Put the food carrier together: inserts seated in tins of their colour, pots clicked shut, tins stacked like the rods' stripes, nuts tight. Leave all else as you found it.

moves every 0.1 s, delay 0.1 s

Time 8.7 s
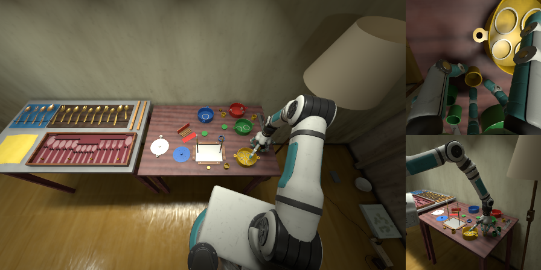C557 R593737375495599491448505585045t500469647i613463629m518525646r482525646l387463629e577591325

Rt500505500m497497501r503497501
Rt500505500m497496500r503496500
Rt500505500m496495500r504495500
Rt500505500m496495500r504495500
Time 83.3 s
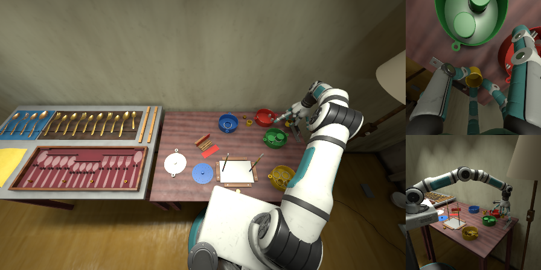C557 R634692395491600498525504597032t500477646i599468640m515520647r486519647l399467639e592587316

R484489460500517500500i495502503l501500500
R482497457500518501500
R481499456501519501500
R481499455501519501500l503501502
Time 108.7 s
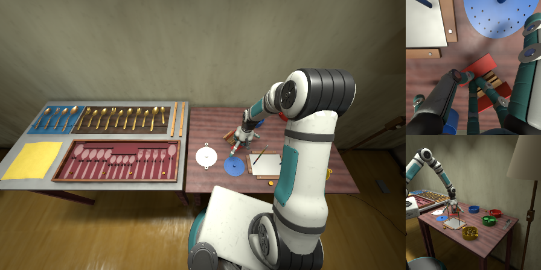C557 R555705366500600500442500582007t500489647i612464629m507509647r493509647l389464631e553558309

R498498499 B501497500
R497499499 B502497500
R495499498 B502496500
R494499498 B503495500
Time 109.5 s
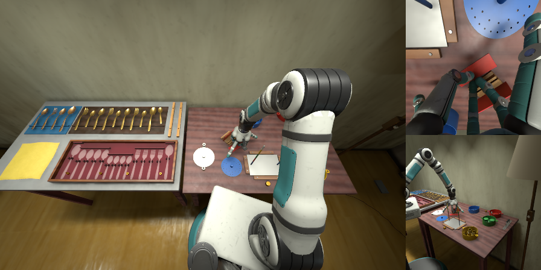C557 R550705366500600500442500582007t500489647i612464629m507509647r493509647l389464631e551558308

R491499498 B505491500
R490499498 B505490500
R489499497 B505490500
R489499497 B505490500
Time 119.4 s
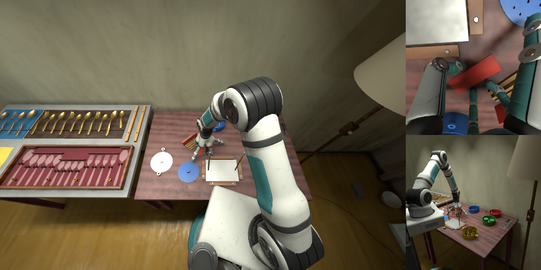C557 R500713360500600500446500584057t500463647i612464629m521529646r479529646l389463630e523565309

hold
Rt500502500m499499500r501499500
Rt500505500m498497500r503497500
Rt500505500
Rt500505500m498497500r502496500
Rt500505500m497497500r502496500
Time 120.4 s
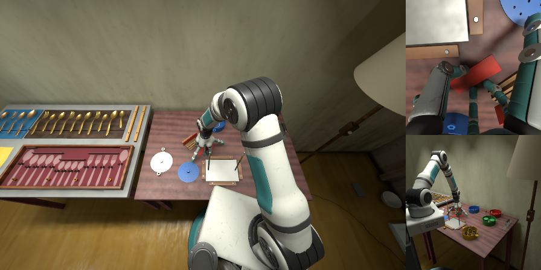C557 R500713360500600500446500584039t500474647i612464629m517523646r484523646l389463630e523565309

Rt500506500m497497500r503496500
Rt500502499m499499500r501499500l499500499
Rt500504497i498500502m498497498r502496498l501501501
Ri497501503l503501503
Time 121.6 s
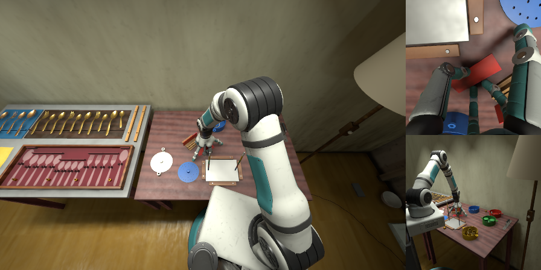C557 R500711360500600500446500584034t500477646i600468639m515521646r485521646l399467639e524564308

R500492499
R501495499
hold
hold
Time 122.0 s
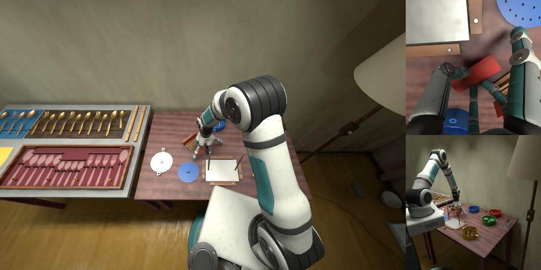C557 R501709361500600500446500584034t500477646i598468641m515521646r485521646l399467639e524563307

hold
R500494499
R501487500
R504480504500505500500
R508476510500511500500
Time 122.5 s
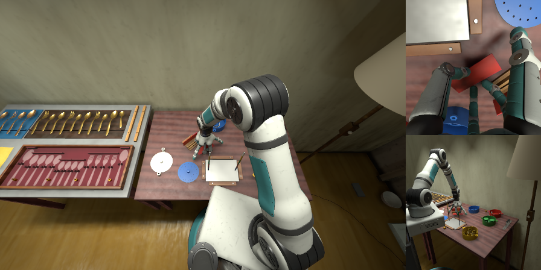C557 R501706361500600500447500585034t500477646i598468641m515521646r486521646l399467639e526560305

R513480520500520500500
R518486528500529500500
R521490532500533500500
R522490532500533500500
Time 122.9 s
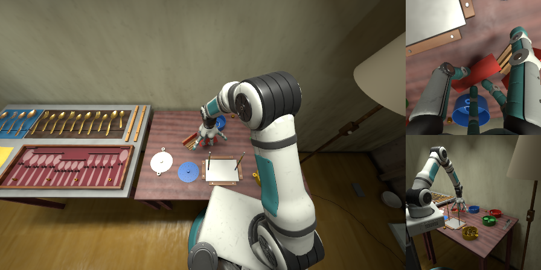C557 R507698371500600500480500598034t500477646i598468641m515521646r486521646l399467639e531560307

R521491532501533500500
R521492532501533500500
R521492532500532500500
R521491532500532500500
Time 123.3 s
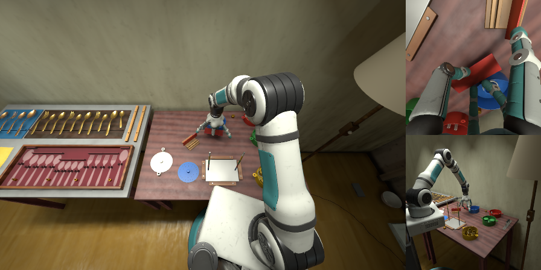C557 R516695386500600500530500595034t500477646i598468641m515521646r486521646l399467639e535565313

R521491532501533500500
R522491532501533500500
R521492532500533500500
R520494531500532500500
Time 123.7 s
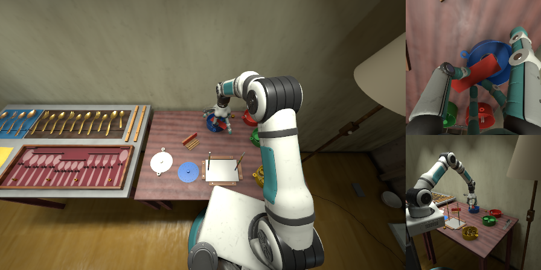C557 R526691401500600500573501568034t500477646i598468641m515521646r486521646l399467639e540572319

R518499527501528500500
R514503521501522500500
R508507511500512500500
R503509502
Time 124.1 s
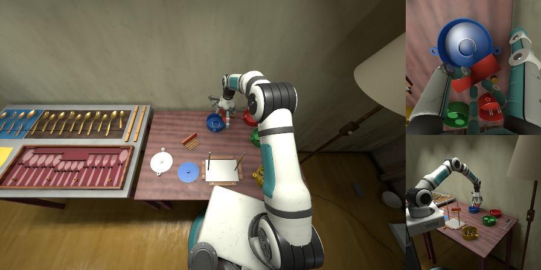C557 R532692412499600500594501535034t500477646i598468641m515521646r486521646l399467639e543580324

R500506498501500499500
R500501498
hold
hold
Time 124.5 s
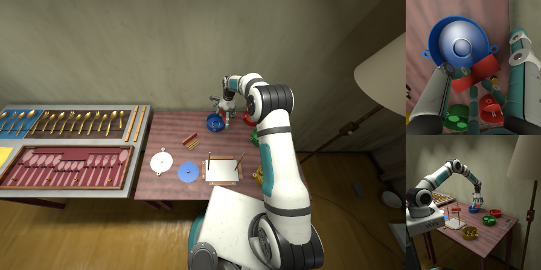C557 R533694412500600500594500535034t500477646i598468641m515521646r486521646l399467639e542580324

hold
R500503499
R500507499
R499510500
R499510500
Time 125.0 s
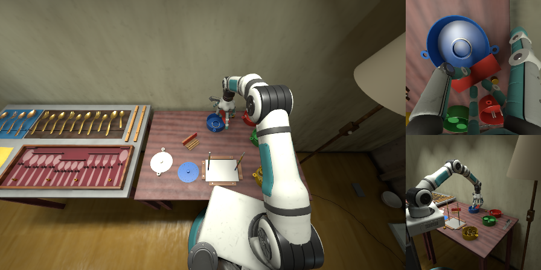C557 R532697413500600500594500535034t500477646i598468641m515521646r486521646l399467639e542582325

R500508499500500501500
R501505498
R501502499
hold
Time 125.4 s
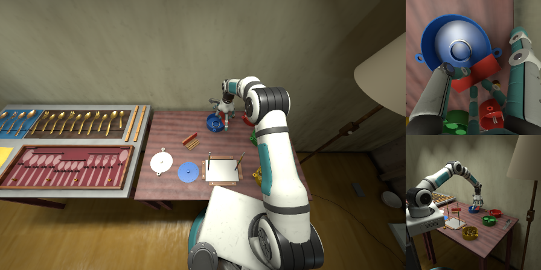C557 R532700412499600500594501535034t500477646i598468641m515521646r486521646l399467639e542584326

hold
hold
Rt500501500i504499497m500499500r500499499l497499497
Rt500496501i510497493m502501501r498501500l492497494
Rt500493501i512496491m503503501r497503500l490497492
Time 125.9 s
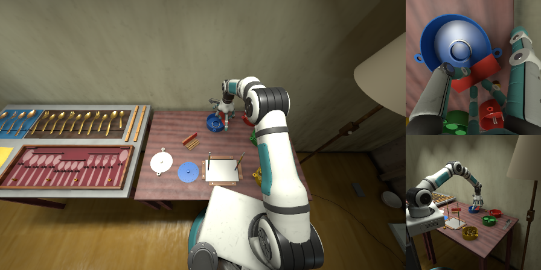C557 R532700413499600500594501535034t500477646i601467638m515521646r485521646l397466637e542584326

Rt500492501i511496491r497503501l490497492
Rt500493501
hold
R500497499t500496501
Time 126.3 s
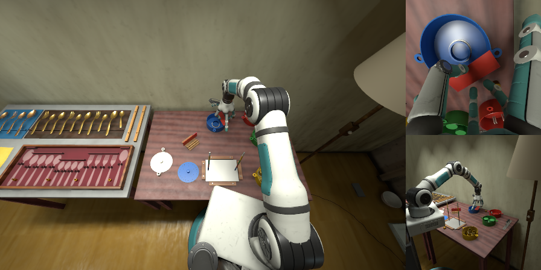C557 R532700413499600500594501535044t500470646i612463630m518524647r483524647l388464630e542584326

R500494498i501500499
R501489498t500499500
R501485499t500502500
R501487499
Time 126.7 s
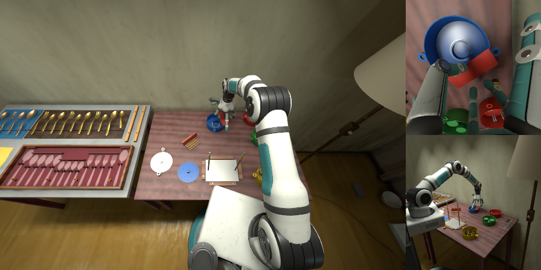C557 R532696413499600500594501535045t500468647i613463629m518524647r483524647l388464630e542582325

R500491499
hold
hold
hold
hold
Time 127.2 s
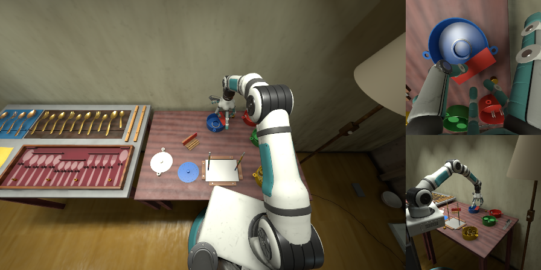C557 R532694413499600500594501535044t500469647i613463629m518524647r483524647l388464630e542581324

hold
R501493498t500505500m498497500r502497500
R500488498501500499500t500506500m497496500r503496500
R498486498503500493500t500506500m497496500r503495500
R494486497505500487500t500502499m499499499r501499499
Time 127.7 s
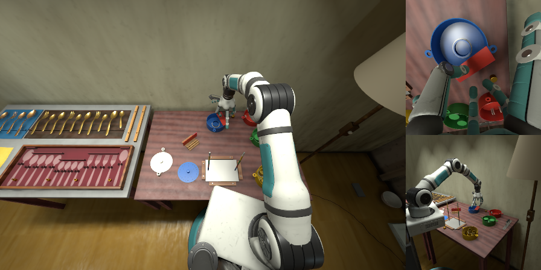C557 R532691412504600502594496535036t500475647i613463629m515521647r485521647l388464630e541578323

R492490497506500484500t500505498i498501502m498497498r502496498l501500501
R492494497506499483500t500501500i501500500m499499500r501499500l499500499
R492498496506499483500t500501500i500500501r501499500l500500499
R492499496507500482500t500503499i497501503m499498500r502498500l502500501
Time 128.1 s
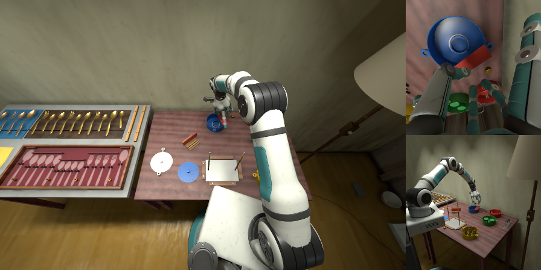C557 R529688412529595511589469534031t500477646i613464629m514520646r486519646l389464631e533575320

R492499496507500482500i495501504m498497499r502497499l504501503
R492501496507500482500t500499500i501499499m499499500r500500501l496499496
R493503496507499483500t500497501m500500501r499501501l492498493
R493505496506499484500l491497492
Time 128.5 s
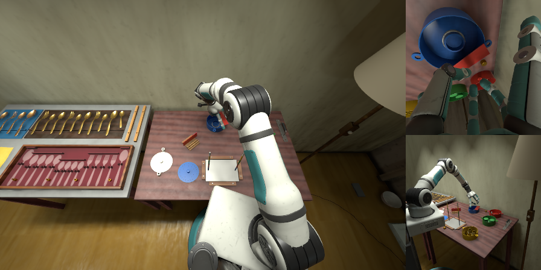C557 R526689411553582521577443530028t500478646i612463630m513518646r487518647l392465633e523579319

R496508497504500489500t500499501i501500499l494498495
R498509498502500495500l499499499
R500505499501500498500
hold
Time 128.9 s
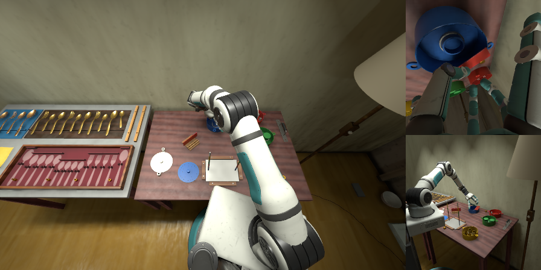C557 R525692410561575524570434527030t500477647i612463630m513519647r487518647l387463629e519584320

hold
hold
hold
R501503499
R501508499
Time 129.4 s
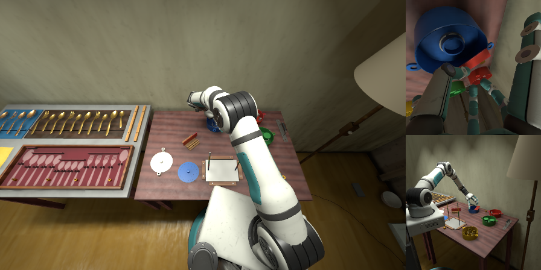C557 R525693411561575524570434527030t500477647i613463629m513519647r487518647l387463629e519584320

R501512499
R501514499
R501515498
R501513499
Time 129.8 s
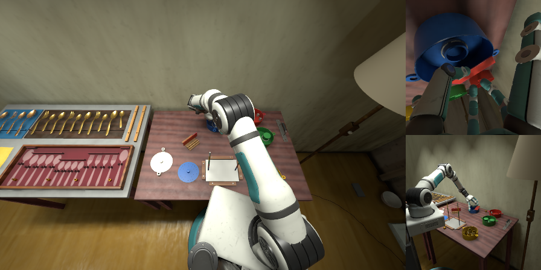C557 R525699410562575524570434527030t500477647i613463629m513519647r487518647l387463629e519588322

R503509500
R506503501
R508500501
R507499501
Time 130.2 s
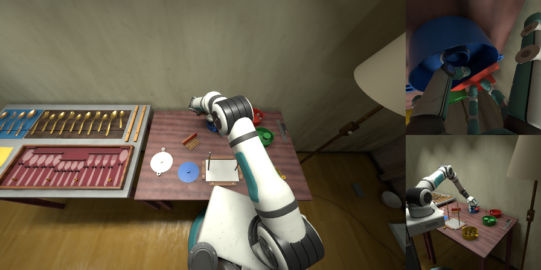C557 R527702411561575524570434527030t500477647i613463629m513519647r487518647l387463629e519590323

hold
hold
hold
R501498499t500504500m498497500r502497500
Rt500505500m497495500r503496500
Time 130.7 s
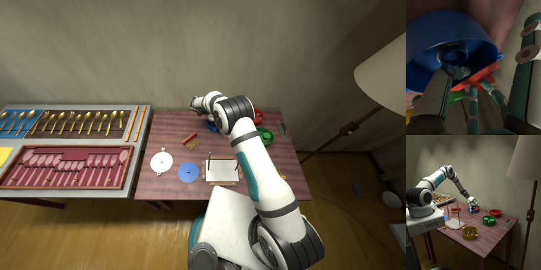C557 R528702412561575524570434527029t500478647i613463629m513518647r487518647l387463629e520590323

Rt500505500m497495500r503496500
R500498499t500505500m496495500r503495500
Rt500505500m496495500r503495500
Rt500505500m496495500r503495500
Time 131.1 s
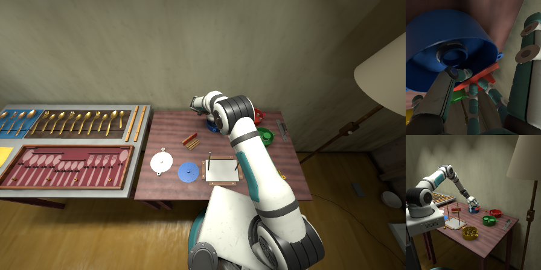C557 R528702412561575524570434527016t500484647i613463629m509513647r490513647l387463629e520590323

Rt500506499m496495499r504495499
Rt500502499m498497498r502498499
Rt500504497i498501502m497495497r503496497l501501501
Rt500507495i494502505m496493495r504494495l504502504
